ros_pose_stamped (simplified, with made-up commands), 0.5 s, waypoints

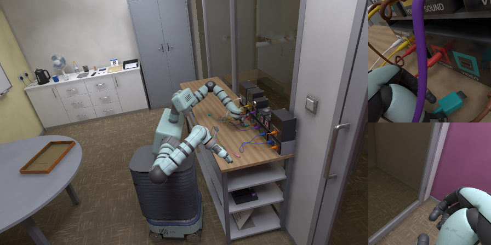R 472 -403 242, 46 24 -85, 47 -88 0, 13, tips 14 21 90, 14 57 91, 5 37 62. L 612 308 17, 31 0 -95, -1 -100 0, 10, tips 13 -23 105, 13 -55 105, 5 -37 63. Base. Camera 451 -1340 1013, -17 86 -49, 98 11 -13
right_pose: {position: {x: 0.4719, y: -0.4034, z: 0.2418}, orientation: {x: -0.933, y: -0.236, z: -0.263, w: 0.065}}
right_gripper: {position: 0.0131}
right_thumb: {thumb_x: 0.0143, thumb_y: 0.0213, thumb_z: 0.0901}
right_index: {index_x: 0.0142, index_y: 0.0574, index_z: 0.0914}
right_middle: {middle_x: 0.0054, middle_y: 0.0367, middle_z: 0.0623}
left_pose: {position: {x: 0.6119, y: 0.3078, z: 0.0174}, orientation: {x: 0.987, y: -0.004, z: 0.159, w: 0.000}}
left_gripper: {position: 0.0101}
left_thumb: {thumb_x: 0.0131, thumb_y: -0.0233, thumb_z: 0.1048}
left_index: {index_x: 0.0128, index_y: -0.0549, index_z: 0.1053}
left_middle: {middle_x: 0.0053, middle_y: -0.0370, middle_z: 0.0625}
base: {forward: 0.0000, left: 0.0000, turn_left: 0.000}

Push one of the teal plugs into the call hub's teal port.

right_pose: {position: {x: 0.4717, y: -0.4032, z: 0.2420}, orientation: {x: -0.933, y: -0.235, z: -0.263, w: 0.065}}
right_gripper: {position: 0.0130}
right_thumb: {thumb_x: 0.0140, thumb_y: 0.0215, thumb_z: 0.0902}
right_index: {index_x: 0.0141, index_y: 0.0578, index_z: 0.0912}
right_middle: {middle_x: 0.0054, middle_y: 0.0368, middle_z: 0.0618}
left_pose: {position: {x: 0.6097, y: 0.3064, z: 0.0119}, orientation: {x: 0.972, y: 0.010, z: 0.234, w: -0.003}}
left_gripper: {position: 0.0096}
left_thumb: {thumb_x: 0.0122, thumb_y: -0.0238, thumb_z: 0.1046}
left_index: {index_x: 0.0123, index_y: -0.0547, index_z: 0.1055}
left_middle: {middle_x: 0.0053, middle_y: -0.0368, middle_z: 0.0630}
